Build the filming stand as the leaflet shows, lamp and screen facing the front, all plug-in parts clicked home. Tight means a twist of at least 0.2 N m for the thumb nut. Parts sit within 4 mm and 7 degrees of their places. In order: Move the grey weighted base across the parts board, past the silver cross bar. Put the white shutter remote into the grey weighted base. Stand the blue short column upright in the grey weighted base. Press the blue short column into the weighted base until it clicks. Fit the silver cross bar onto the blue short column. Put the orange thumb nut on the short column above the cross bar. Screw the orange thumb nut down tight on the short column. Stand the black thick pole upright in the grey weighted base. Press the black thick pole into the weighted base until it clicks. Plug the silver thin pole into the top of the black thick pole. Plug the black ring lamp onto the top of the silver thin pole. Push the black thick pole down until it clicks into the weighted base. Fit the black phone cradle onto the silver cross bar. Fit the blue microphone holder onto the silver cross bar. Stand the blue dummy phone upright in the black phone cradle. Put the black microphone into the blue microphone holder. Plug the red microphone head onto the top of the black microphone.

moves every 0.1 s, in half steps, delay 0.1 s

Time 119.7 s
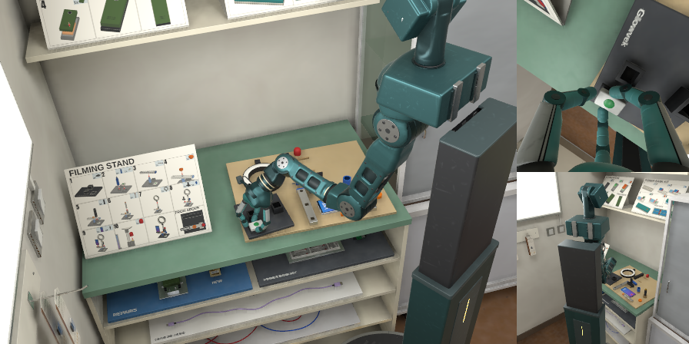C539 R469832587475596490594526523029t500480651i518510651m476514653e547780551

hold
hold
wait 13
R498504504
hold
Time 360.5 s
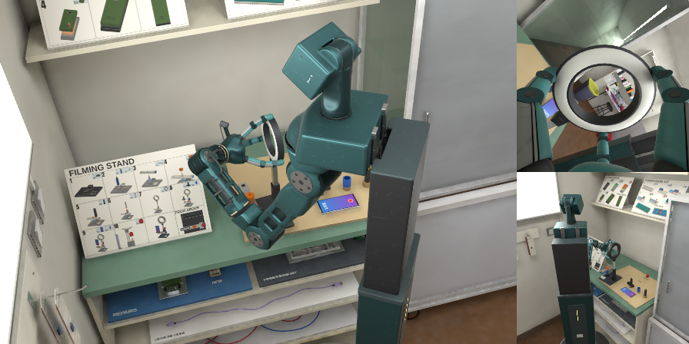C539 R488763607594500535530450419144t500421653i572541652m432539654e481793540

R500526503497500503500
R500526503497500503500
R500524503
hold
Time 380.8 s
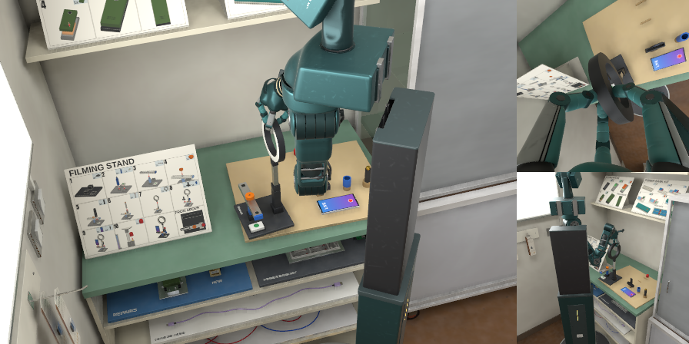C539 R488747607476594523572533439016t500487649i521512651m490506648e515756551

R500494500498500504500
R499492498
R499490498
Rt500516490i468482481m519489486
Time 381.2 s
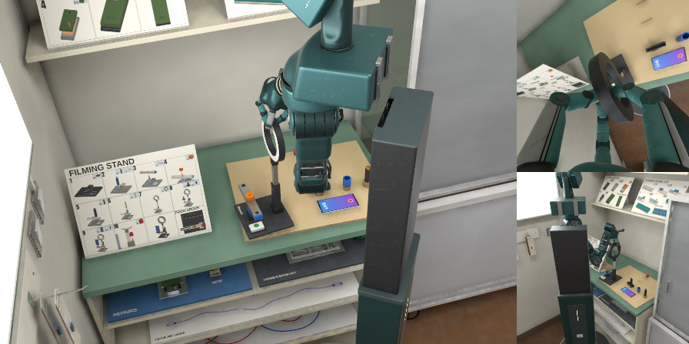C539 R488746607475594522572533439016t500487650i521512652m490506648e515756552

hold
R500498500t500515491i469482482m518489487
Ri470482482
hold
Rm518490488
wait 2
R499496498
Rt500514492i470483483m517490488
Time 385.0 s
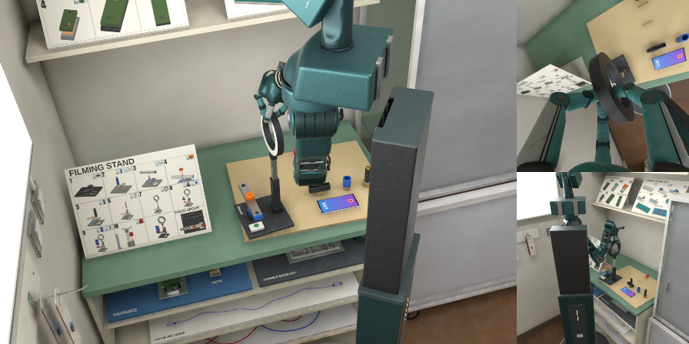C539 R487741608474594523571534439017t500487650i522512652m490506649e515753557

R500518500
R500520500
R500520500
R499518498
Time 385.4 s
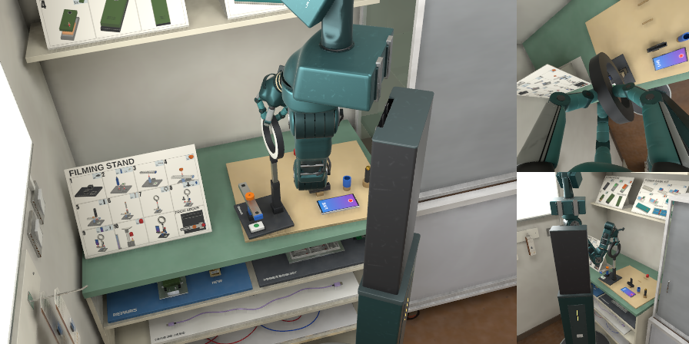C539 R487744608474594523571534439017t500487650i522512652m490506649e515755554

R499516498
R500516500497500503500
R500520500
R498524501494500502500t500514492i471483484m517490489
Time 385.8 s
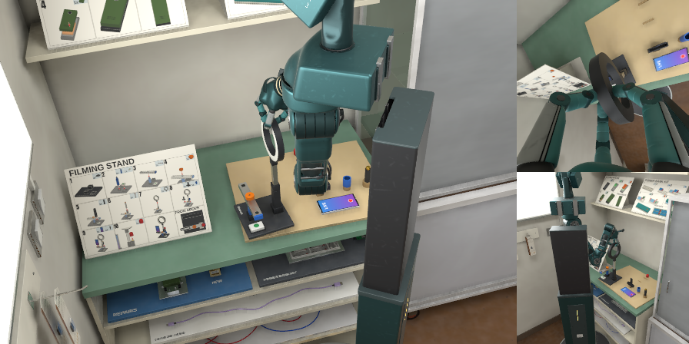C539 R487747608474594523571535439016t500487650i521512651m490506648e515756551

R497528503t500516491i469482482m519489487
R497530503t500517490i468482481m519489486
R498530501493500501500
R498530501m520489486
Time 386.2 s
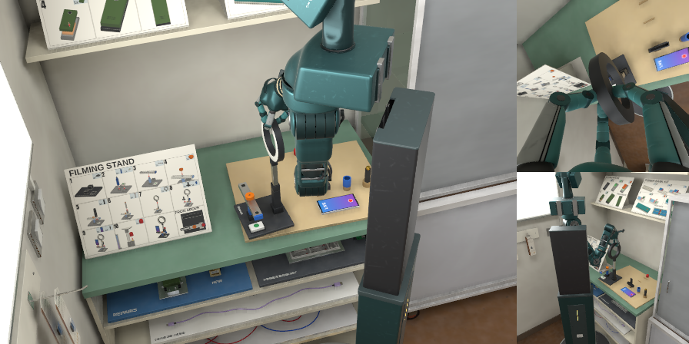C539 R488747608473594523571535439016t500487649i521512651m490506648e515756551

Rt500518489i466481480m521488485
Rt500519488i465480479m522487484
R497530503493500501500i465480478m522487483
Ri464479478
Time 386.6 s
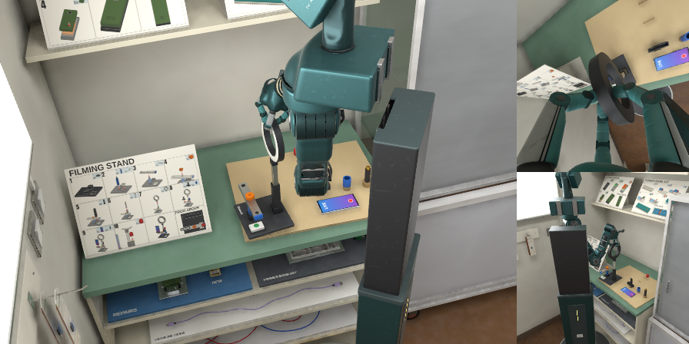C539 R488747608474594523571535439015t500488649i521512650m491505647e515756551

hold
Rt500520487i463479476m523487482
Rm524486482
R498528501
R498526501
R498524501
R498520501494500502500
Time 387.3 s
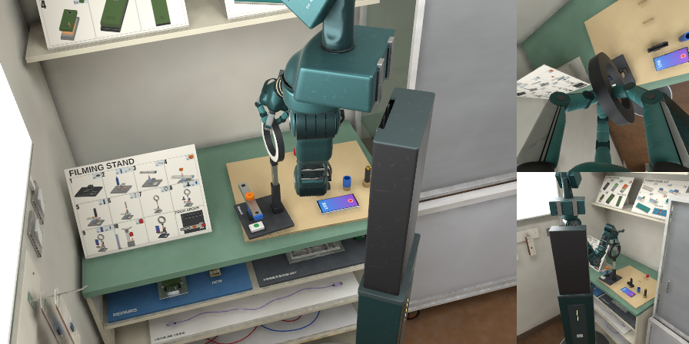C539 R488747607474594523571535439015t500488649i521512650m491505647e515756551

R498514501
R498508501497500503500
R498504501
R497498500
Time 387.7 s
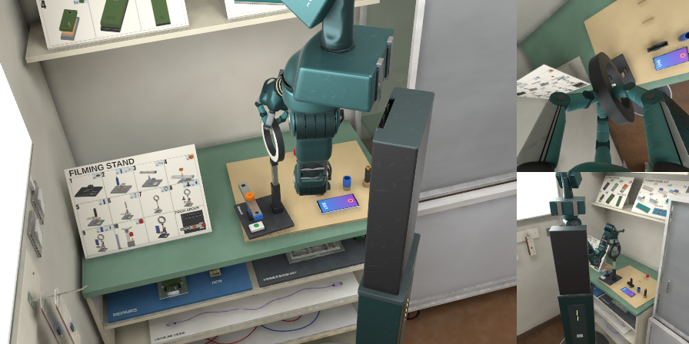C539 R488747608474594523571534439015t500488649i522512651m491505647e515756551

R499494498
R499492498500500503500
R499492498t500519488i464479477m523487482
R499494498
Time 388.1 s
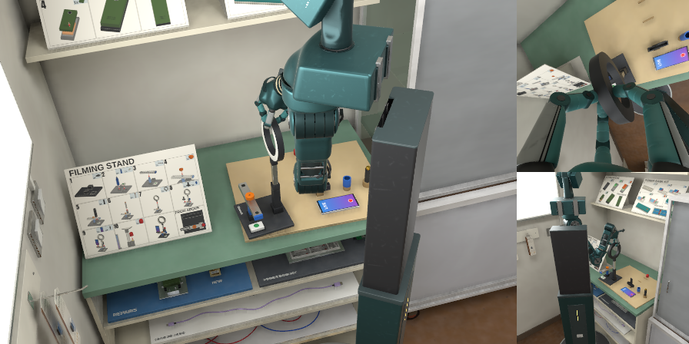C539 R487746608474594522571534438015t500488649i522513651m491505648e515756552

Rt500518489i465480478m521488483
hold
Rt500517490i466480480m520488485
Rt500516490i467481480m520489485
Ri467481481m519489486
Rt500514491i469482482m518490487
R500500500i469482483m517490488
R500502500t500514492i470482483
R499504498
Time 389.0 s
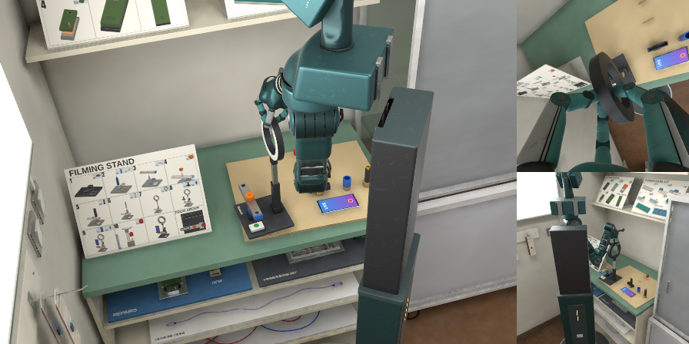C539 R487746608474594522571534439015t500488649i522513651m491505648e515756553

R499506498
Rt500513492i470483484m516491489
R502504499i471483484
R500504500m515491489
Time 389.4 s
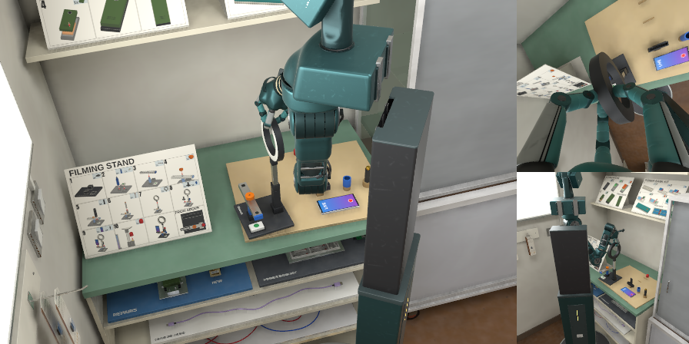C539 R487746608474594522571534439016t500488650i522513651m491505648e515756552

Ri471484485
Rm515491490
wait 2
R499506498
R499508498
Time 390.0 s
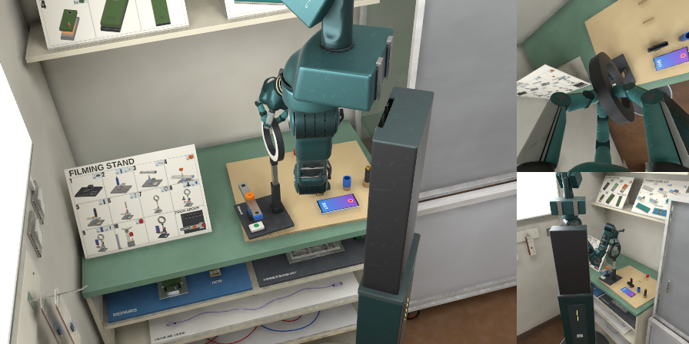C539 R487746608474594523571535439016t500488650i522513651m491505648e515756552

R500510500
R498514501
R498518501496500501500
R498522501
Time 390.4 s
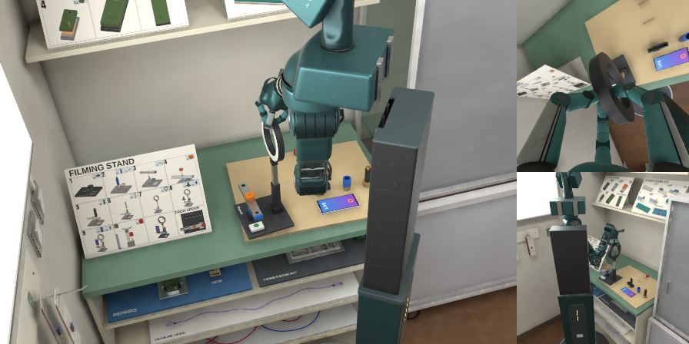C539 R488747608474594523571535439016t500488650i522513651m491505648e515756551

R498522501
R498522501
Ri471483484m516491489
hold
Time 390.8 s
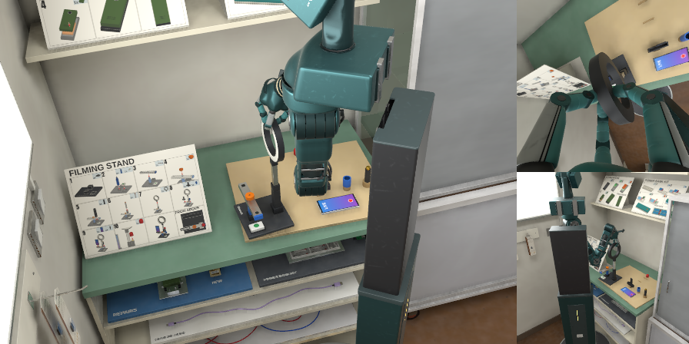C539 R488747608474594523571535439015t500488649i522513651m491505648e515756551

hold
Rt500515491i469482483m517490488
R498518501
R498516501
R498512501
R498508501497500503500
R497506500
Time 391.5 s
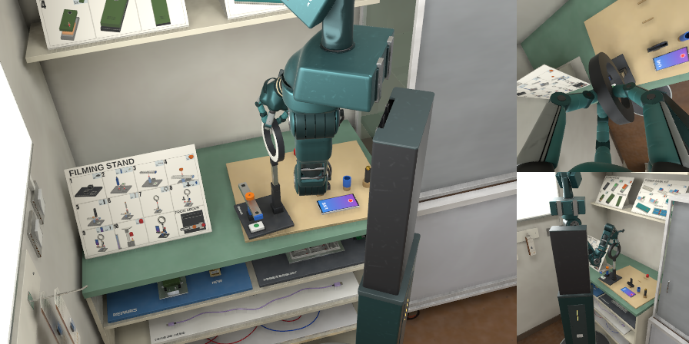C539 R488747607474594523571534439015t500488649i522513651m491505648e515756551

R497504500
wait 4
R500502500
hold
R498502501500500503500t500514491i470483483
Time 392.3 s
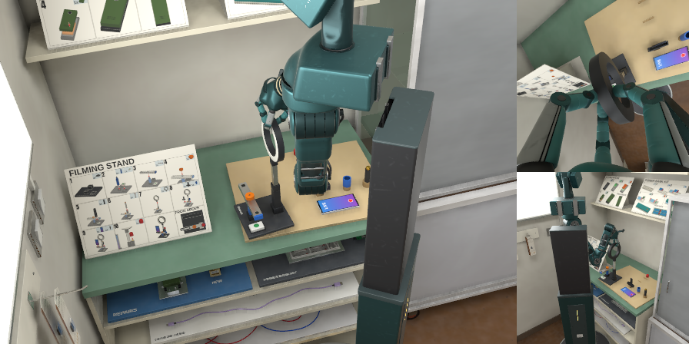C539 R488747607474594522571534438015t500488649i522513651m491505648e515756551

R497500500
hold
R499498498
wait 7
R500496500
hold
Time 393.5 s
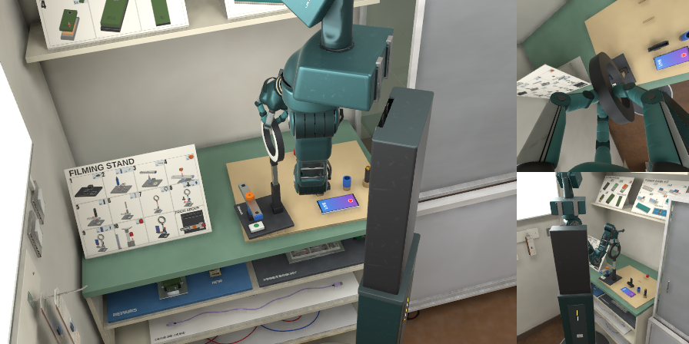C539 R487747608474594522571535439016t500488649i522513651m491505648e515756551

hold
R499500498
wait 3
R500496500
R500492500
R500484500
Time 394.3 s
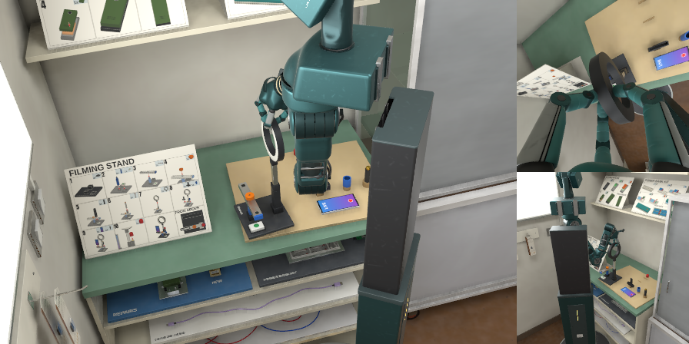C539 R487746608474594522571535439016t500488649i522513651m491505648e515756552

R499478498
R499476498
R499478498
R500478500
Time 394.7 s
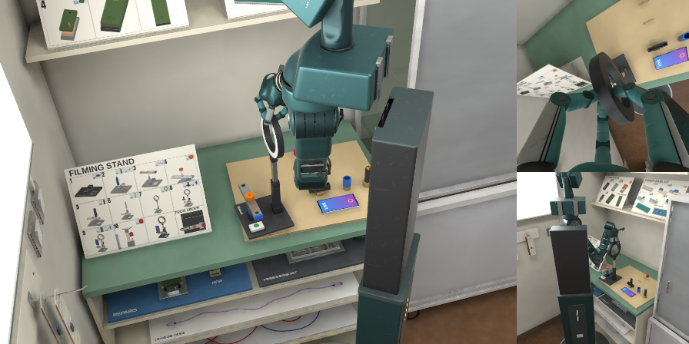C539 R487743607474594523571535439016t500488649i522513651m491505648e515754555

R500480500
R500482500
R500484500
R500488500500500500500t500511494i469482482
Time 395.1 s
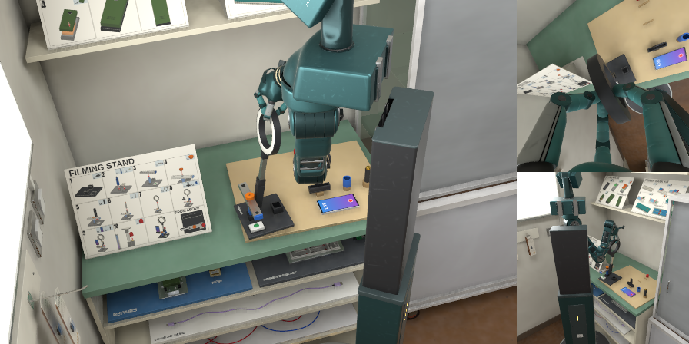C539 R487739608473594522571535439013t500490648i522513652m492505647e515752559

R500490500i468482481
hold
R500498497i469482482m515491490
Rt500510494i470483483m514492491
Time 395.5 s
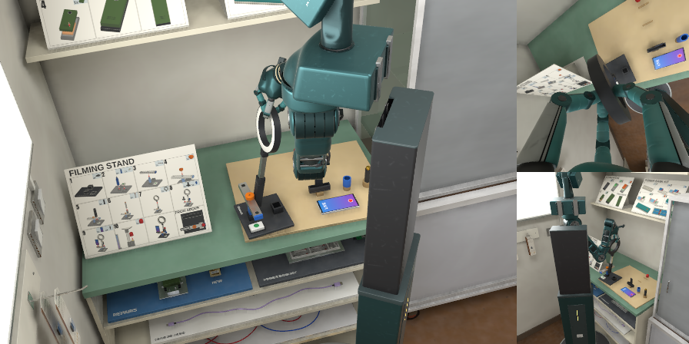C539 R487737608473594523571535439013t500490648i522513653m492505647e515751561

Rm513492491
Rt500509495i471484484
R500498500t500508495i472484484m512493492
Ri473484485
Rm511494493
Rt500508496i473485486
R497498500 B499500500
R494498502 B497500500
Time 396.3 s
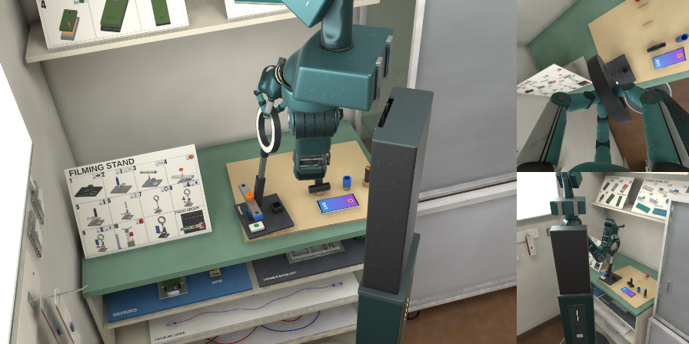C539 R487737608473594522571535439014t500490648i522513653m492505647e515751561

R491498502 B495500500
R490498503t500507496i475485487m510494494 B493500500
R485498505t500506496i476486487m509495494 B491500500
R481498508m509495495 B489500500
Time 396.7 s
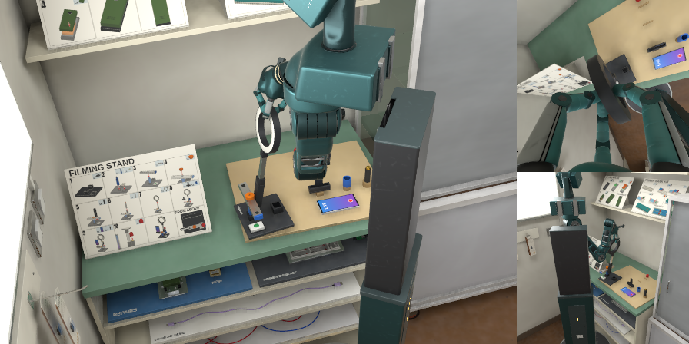C539 R487737608474594522571535439014t500490649i522513653m492505647e515751560

R477498510t500505497i477486488m508495495 B488500500
R475498511 B486500500
R474498509 B485500500
R472498511t500506497 B484500500
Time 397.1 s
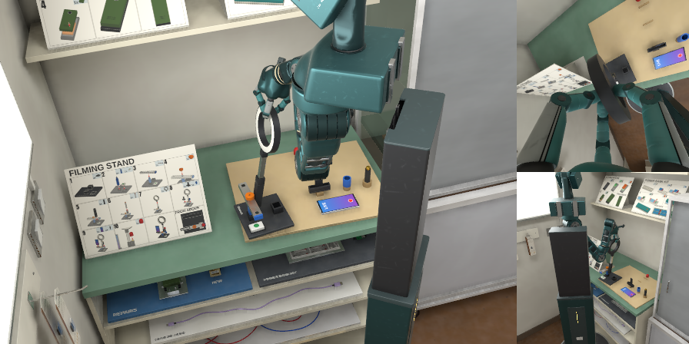C539 R487737608474594522571535438014t500490648i522513653m491505648e517750559

R471498512 B483500500
R468498512 B483500500
R469498510 B483500500
R469498510 B483500500
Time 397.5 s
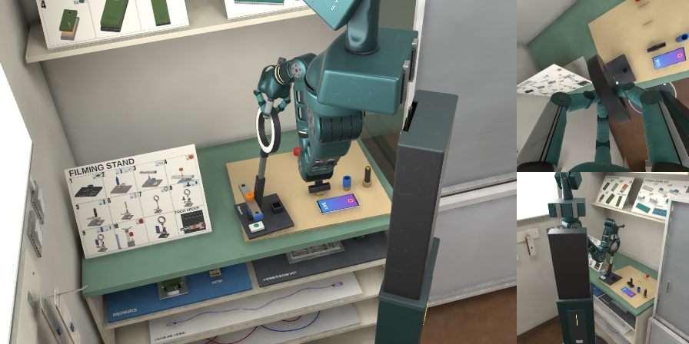C539 R487737608474594522571534438014t500490649i522513653m491505648e519749557

R471498512 B483500500
R472498511 B484500500
R472498511 B485500500
R474498509 B486500500
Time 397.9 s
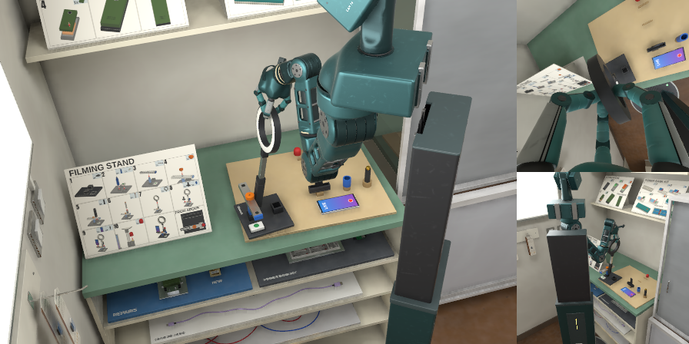C539 R487737608474594522571534438014t500490649i522513653m491505648e522748556

R478498508502500499500t500505497 B488500500
R481500508 B490500500
R482500507 B491500499
R485498505 B493500499
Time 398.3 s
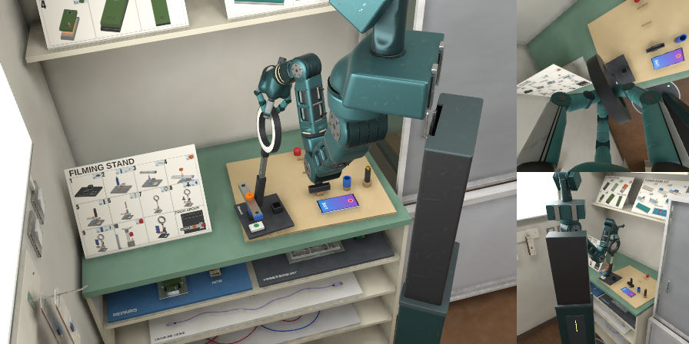C539 R487737608474594523571534439014t500489649i522513653m491505648e523747554

R491498502 B495500500
hold
hold
hold
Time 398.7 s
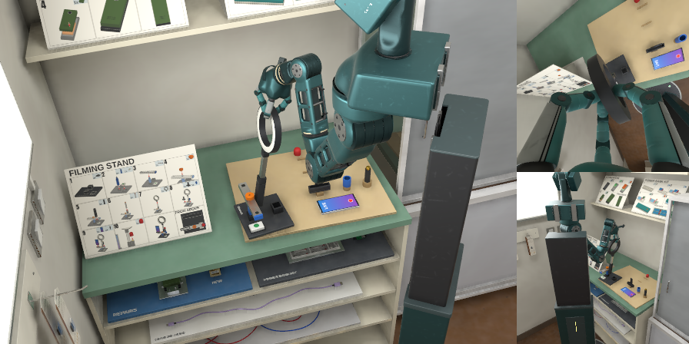C539 R488737608474594523571534439014t500489649i522513653m491505648e524747554

hold
hold
hold
hold
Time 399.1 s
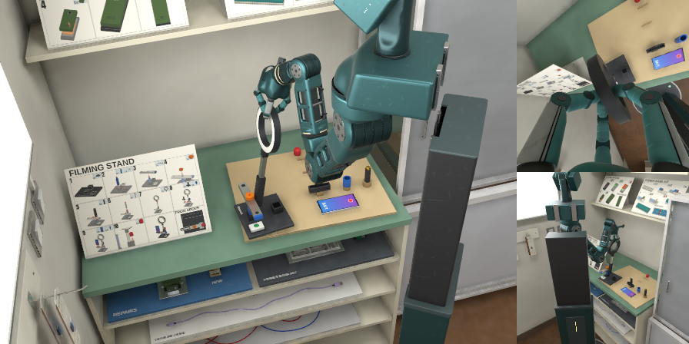C539 R487737608474594523571534439014t500489649i522513653m491505648e524747554

hold
hold
hold
hold
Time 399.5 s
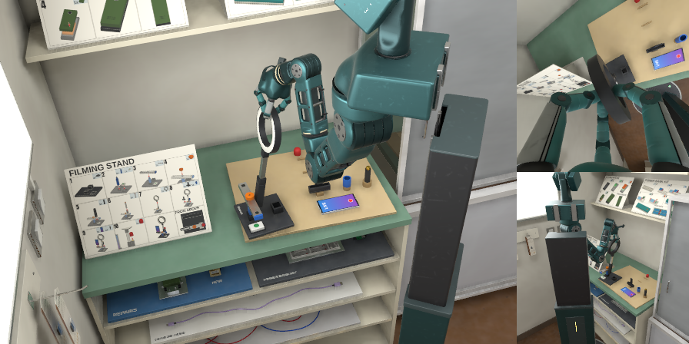C539 R487737608474594523571534439014t500489649i522513653m491505648e524747554

hold
hold
hold
hold
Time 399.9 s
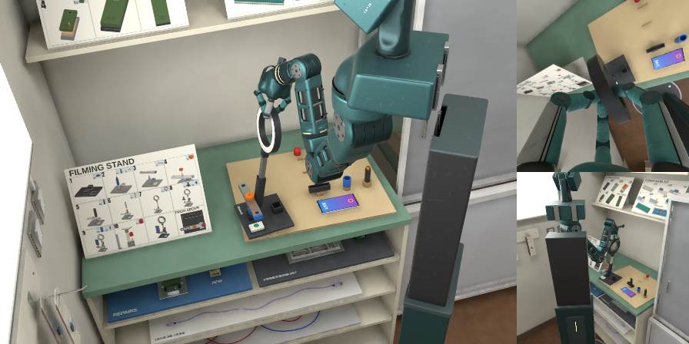C539 R487737608474594523571534439014t500489649i522513653m491505648e524747554

hold
hold
hold
hold
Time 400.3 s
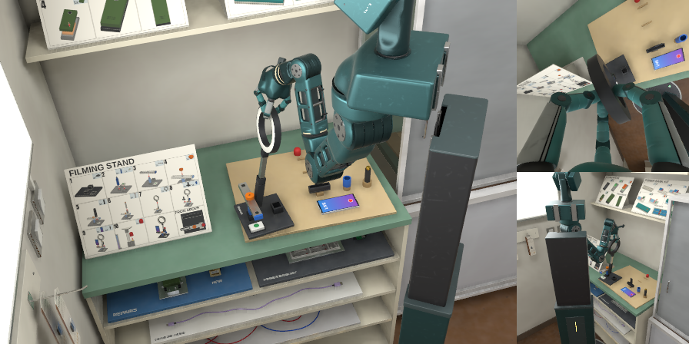C539 R487737608474594523571534439014t500489649i522513653m491505648e524747554

hold
hold
hold
hold
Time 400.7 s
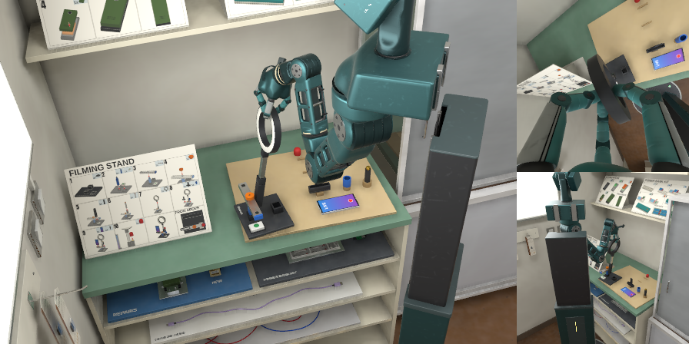C539 R487737608474594523571534439014t500489649i522513653m491505648e524747554

R500498500500500497500
R500498500502500496500
R499498498502500496500
R499500498500500494500
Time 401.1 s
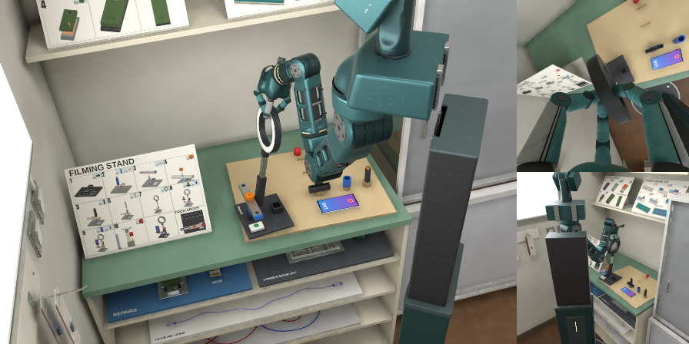C539 R487737608476594523572534439014t500489649i522513653m491505648e524747554

R500498500502500493500
R500498500502500493500
R500498497502500493500
R500500497502500493500
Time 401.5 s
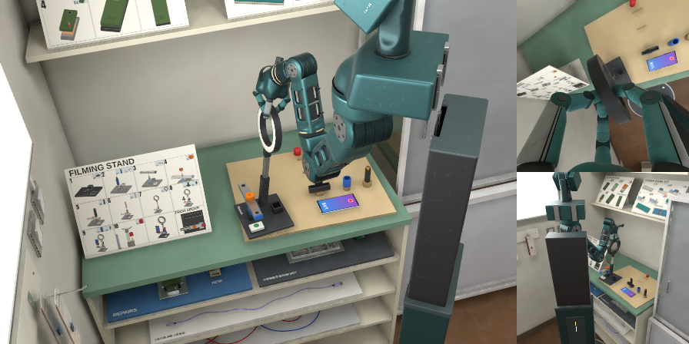C539 R487737608480595524573531439014t500489649i522513653m491505648e522746554

R499500498502500493500
R500500500502500493500
R500498500502500493500
R500498500502500493500
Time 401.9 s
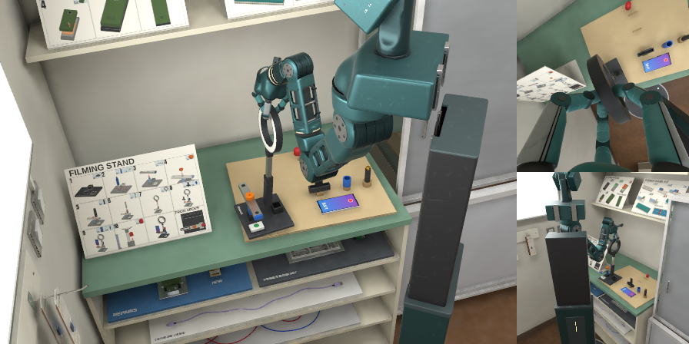C539 R487738608485595526575528440014t500490649i522513653m491505648e521746554

R499498498502500493500
R499498498502500493500
R499498498503500495500
R500498500503500495500
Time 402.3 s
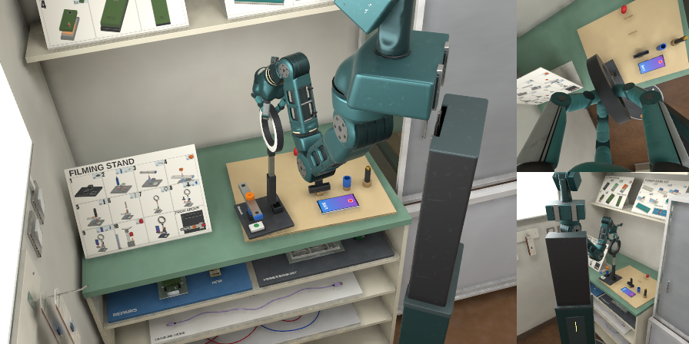C539 R487738608489596527576525440014t500490648i522513653m491505648e519745554

R500500500500500494500
R500500500500500494500
Rt500506497
hold
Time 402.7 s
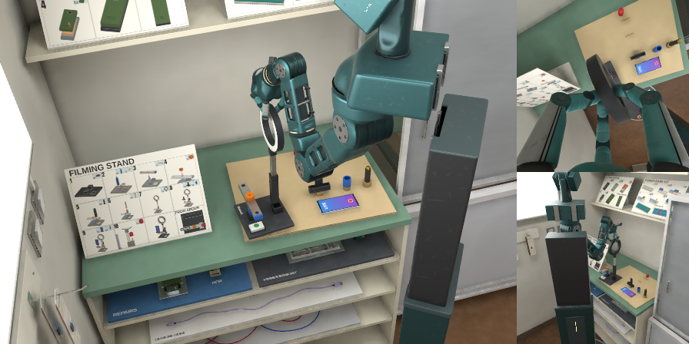C539 R487738608493596528577523440014t500490648i522513653m491505648e518745554

hold
hold
hold
Rt500505497
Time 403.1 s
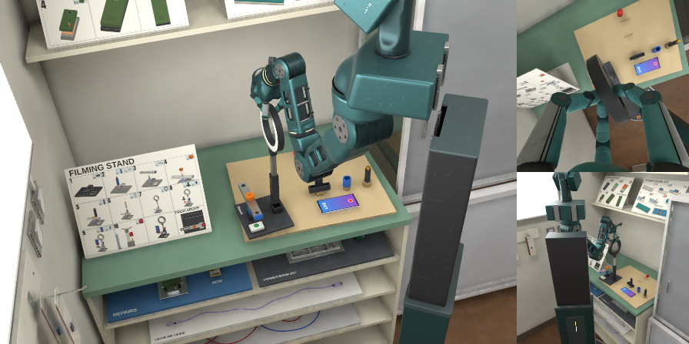C539 R487738608493596528577523440014t500490648i522513653m491505648e517745554

hold
hold
hold
Ri476486487
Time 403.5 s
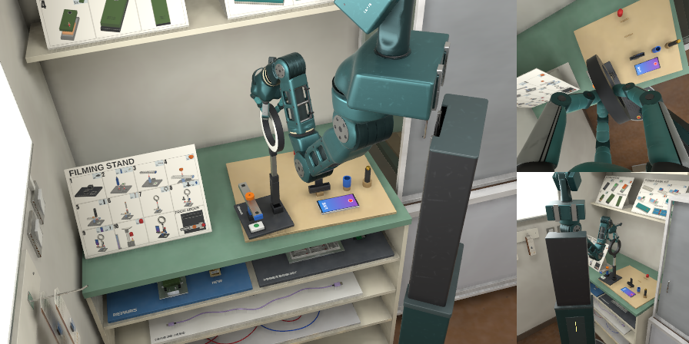C539 R487738608493596528577523440014t500490648i522513653m491505648e517745554

R502496499t500506497
Rm509495494
hold
hold
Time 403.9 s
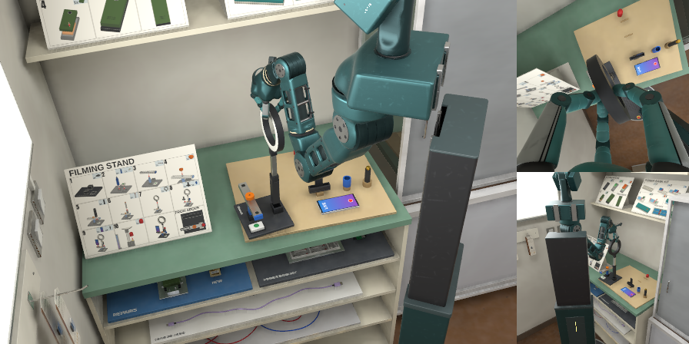C539 R487738608493596528577523440014t500490648i522513653m491505648e517745554

Rm509495495
hold
hold
hold
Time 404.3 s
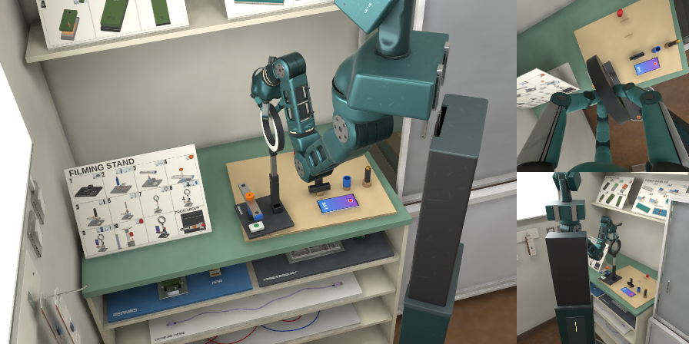C539 R487738608493596528577523440014t500490648i522513653m491505647e517745554

hold
hold
hold
hold
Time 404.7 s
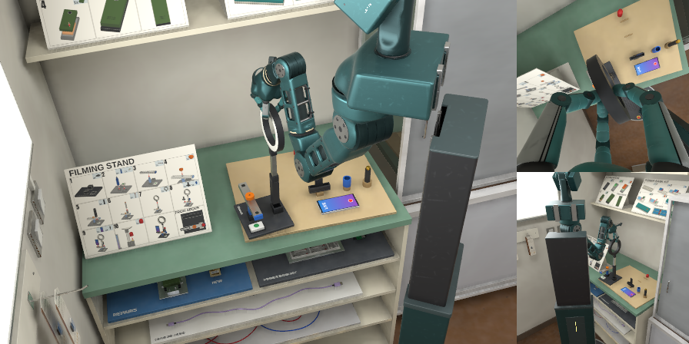C539 R487738608493596528577523440014t500490648i522513653m491505648e517745554

Rm509495495
hold
hold
hold
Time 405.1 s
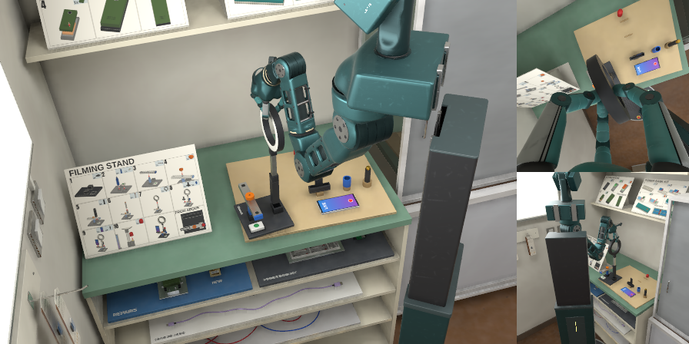C539 R487738608493596528577523440014t500490648i522513653m491505648e517745554

hold
Rt500505497
R500500497
R500502497
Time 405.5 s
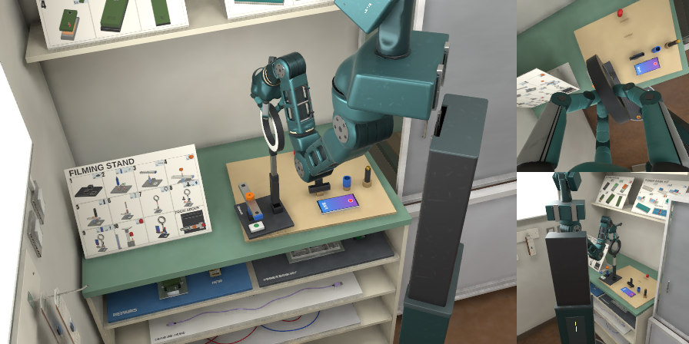C539 R487738608493596528577523440014t500490648i522513653m491505648e517745554

R499504498500502497500t500506497
R499504498i475486487
R497506497i475486486m510495494
hold
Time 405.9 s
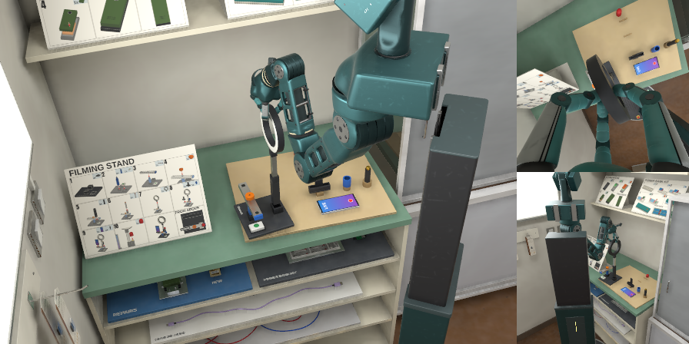C539 R487738607495596528577522440014t500490648i522513653m491505648e517745553

R500504497i475486487
Rm509495495
R500502500
R500500500
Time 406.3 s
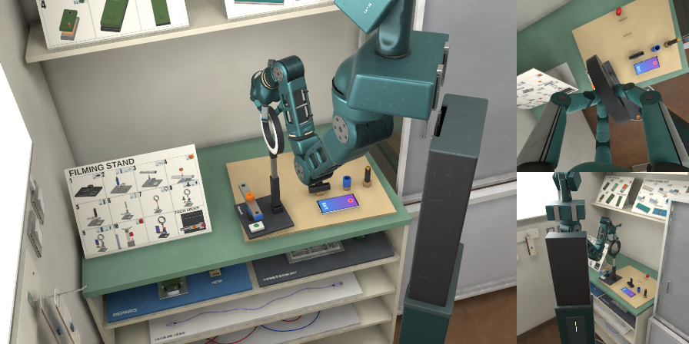C539 R487740607495596528577522440014t500490648i522513653m491505647e517746552

Ri476486487m509496495
Rt500505497
Ri476487487m508496495
hold
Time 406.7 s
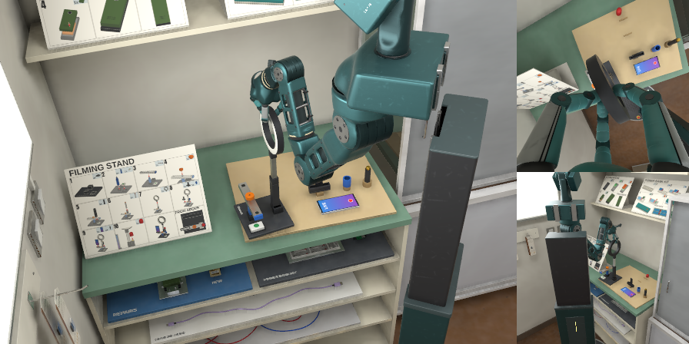C539 R487740607495596528577522440014t500490648i522513653m491505648e517746552

hold
Ri475486487m509495495
Rt500506497i475486486
Ri475486486
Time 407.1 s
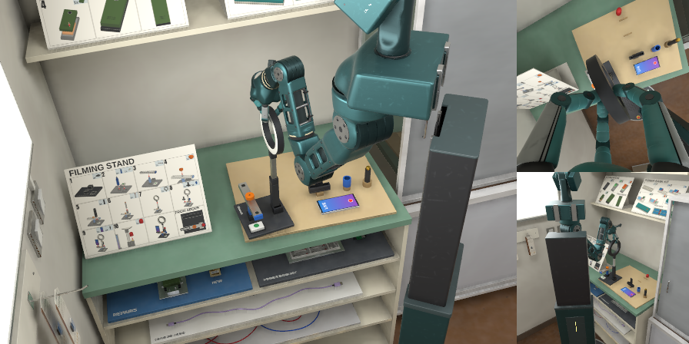C539 R487740607495596528577522440014t500490648i522513653m491505647e517746552

Ri475486486
hold
hold
R502498499499502498500
hold
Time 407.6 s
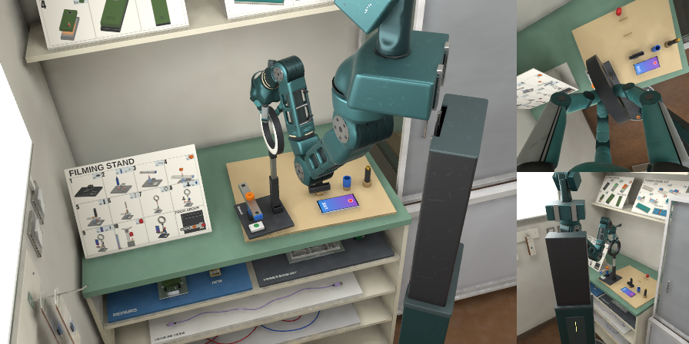C539 R487740607495596528577522440014t500490648i522513653m491505647e517746552

R503500500i475486486
R506502500i475486486
R507502499t500505497i475486486
R507502499501502502500
